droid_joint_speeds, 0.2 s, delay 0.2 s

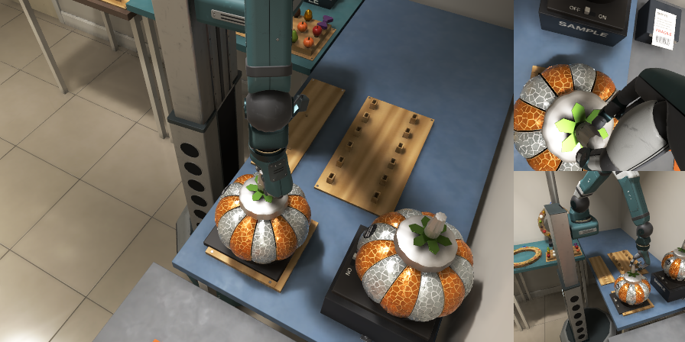R joints 65 41 114 25 -25, 227 -358 251, -46 39 -80, 61 -51 -61, 15, tips 14 26 124, 15 67 125, 7 44 63. Torso joints 935. Base. Camera 419 -864 978, -23 56 -79, 92 38 0

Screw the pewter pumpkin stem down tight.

[0.17, -0.08, 0.18, -0.11, 1.96, 1.00, 0.000, 0.000, 0.000, 0.000, 0.000, 0.000, 0.000, 0.000, 0.000, 0.000, 0.000, 0.000, 0.00]
